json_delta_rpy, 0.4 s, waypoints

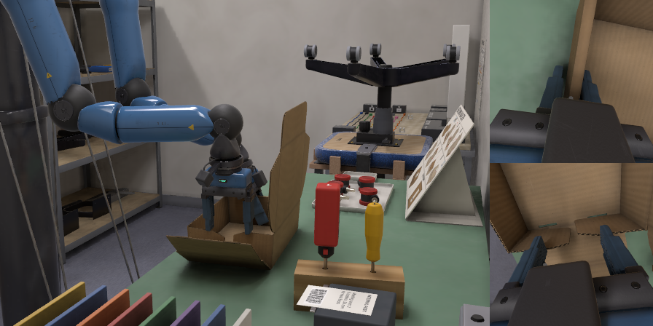R 498 -130 89, 1 7 -100, 100 -1 1, 76. L 503 136 24, 44 0 -90, -1 -100 0, 24. Base. Camera 874 -1248 486, -28 93 -22, 96 29 0

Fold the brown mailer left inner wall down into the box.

{"right": {"position": {"x": -1.1, "y": -0.3, "z": -9.1}, "rotation": {"roll": 0.1, "pitch": 0.4, "yaw": -0.1}, "grip": 0.82}, "left": {"position": {"x": 1.3, "y": 0.2, "z": -11.3}, "rotation": {"roll": 0.1, "pitch": -0.7, "yaw": 0.0}, "grip": 0.31}, "base": {"forward": 0.0, "left": -0.1, "turn_left": 0.0}}
